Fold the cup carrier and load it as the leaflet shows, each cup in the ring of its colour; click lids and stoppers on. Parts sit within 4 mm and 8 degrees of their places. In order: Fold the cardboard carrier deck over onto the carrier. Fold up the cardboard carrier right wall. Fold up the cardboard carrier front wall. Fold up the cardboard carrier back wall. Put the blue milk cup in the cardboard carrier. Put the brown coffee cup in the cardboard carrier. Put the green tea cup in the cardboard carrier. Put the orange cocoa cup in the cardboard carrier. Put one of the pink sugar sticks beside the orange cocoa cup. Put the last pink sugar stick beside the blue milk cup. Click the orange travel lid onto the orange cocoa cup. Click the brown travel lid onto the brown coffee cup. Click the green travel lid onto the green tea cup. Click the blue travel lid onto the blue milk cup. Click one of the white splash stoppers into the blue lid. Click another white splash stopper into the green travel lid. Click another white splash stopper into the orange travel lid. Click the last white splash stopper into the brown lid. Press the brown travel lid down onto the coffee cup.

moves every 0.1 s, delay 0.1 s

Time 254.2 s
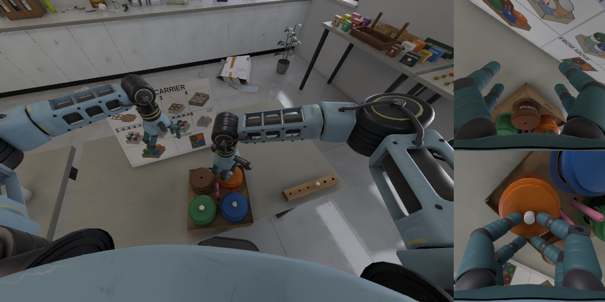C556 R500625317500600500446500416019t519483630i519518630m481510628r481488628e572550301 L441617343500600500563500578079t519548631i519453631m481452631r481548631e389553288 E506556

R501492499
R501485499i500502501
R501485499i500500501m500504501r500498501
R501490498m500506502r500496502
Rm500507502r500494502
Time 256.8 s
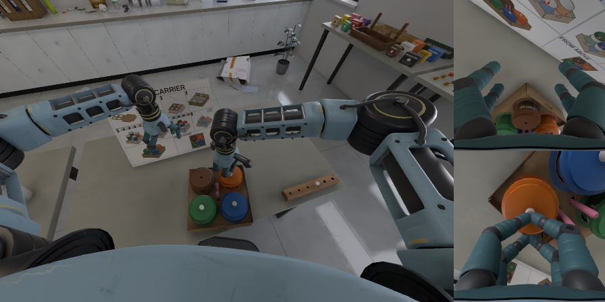C556 R499623318501600500446501416000t519496630i519508631m481505631r481494631e571549302 L441617344500600500563500578079t519548631i519453631m481452631r481548631e389553288 E506556

Rt500510496i500482492m500484492r500516492
R501510498i500482491
R501504498t500504498i500489495m500492495r500509495
R501496499t500491501i500503499m500506499r500495499
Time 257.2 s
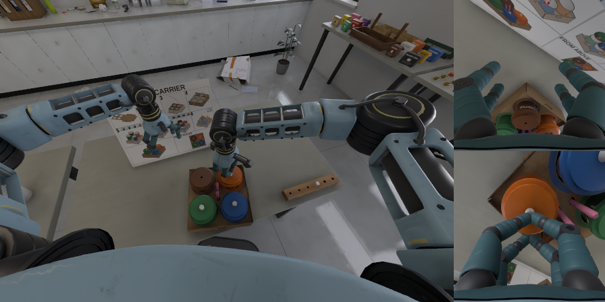C556 R499623318502600500446501416000t519497629i519508631m481505631r481494631e571549302 L441617344500600500563500578079t519548631i519453631m481452631r481548631e389553288 E506556

R501493499t500482502i500513500m500516500r500485500
R501490499t500481502i500514501m500516501r500485501
R501484498t500484501m500512501r500488501
R504479498t500495500i500506500
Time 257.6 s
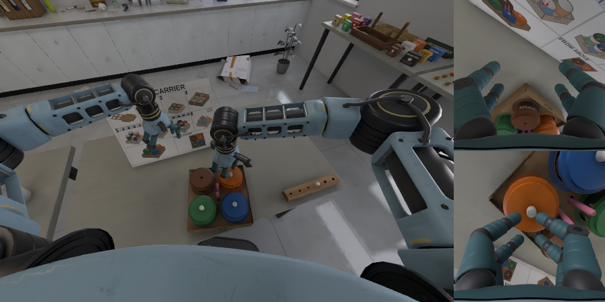C556 R499621317501600500446500416023t519479631i519518631m481519631r481482631e572548301 L441617343500600500563500578079t519548631i519453631m481452631r481548631e389553287 E506556

R517483498t500501500e517487496
R534492498
R551500497
R562504497
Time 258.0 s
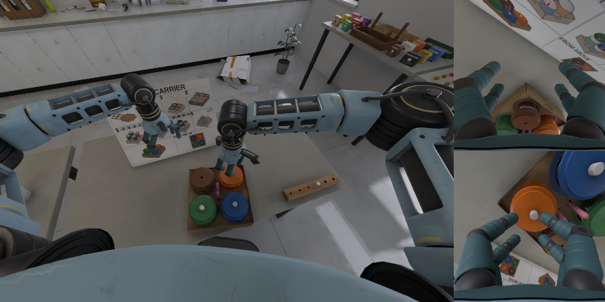C556 R506616317500600500446500416028t519478631i519522631m481522631r481478631e577544300 L441616343500600500563500578079t519548631i519453631m481452631r481548631e390553287 E506556

R567505497
R568506496
R568506496
R568507496
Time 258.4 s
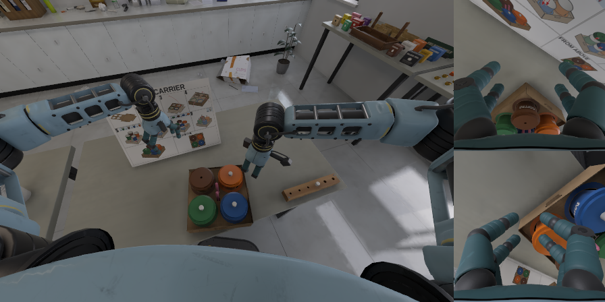C556 R527617316500600500446500416028t519478631i519522631m481522631r481478631e595544292 L441616343500600500563500578079t519548631i519453631m481452631r481548631e389553287 E506556

R569507497
R569508497e540500458
R568509497
R568510496
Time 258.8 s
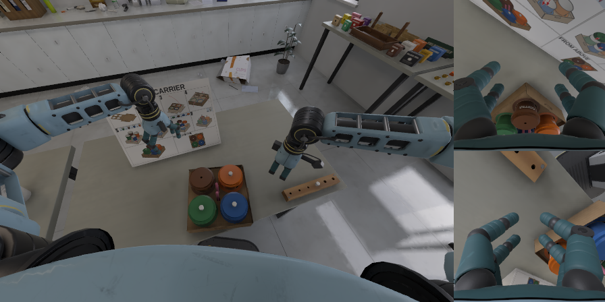C556 R549620315500600500446500416028t519478631i519522631m481522631r481478631e611544279 L441616343500600500563500578079t519548631i519453631m481452631r481548631e389553287 E506556

R567511496
R567512496
R565514497
R560517497
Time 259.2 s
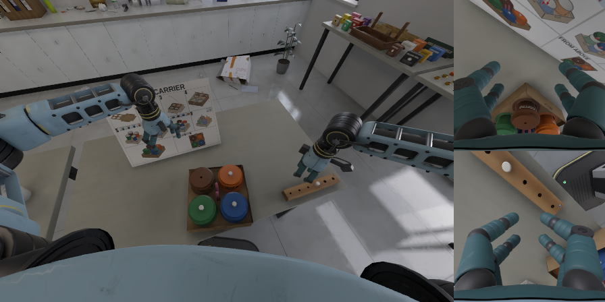C556 R571624315499600500446500416028t519478631i519522631m481522631r481478631e621546263 L441616343500600500563500578079t519548631i519453631m481452631r481548631e389553288 E506556

R546522497
R530524497e503504491
R516519498e500501500
hold
